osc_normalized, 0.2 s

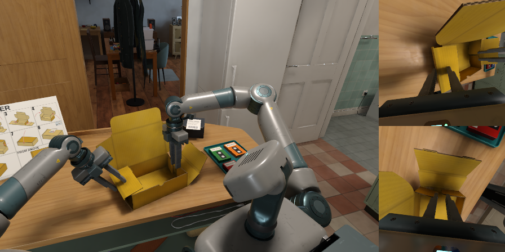R 553 -53 976, -9 0 -100, -99 -5 9, 25. L 542 198 980, 2 -55 -83, 3 -83 55, 34. Base. Camera -177 358 1631, 73 -47 -49, -52 -85 5

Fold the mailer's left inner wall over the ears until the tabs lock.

[-0.004, 0.002, 0.012, -0.008, 0.009, 0.002, 0.57, 0.004, -0.094, -0.008, 0.176, 0.003, 0.001, 0.47, 0.000, 0.000, 0.000]
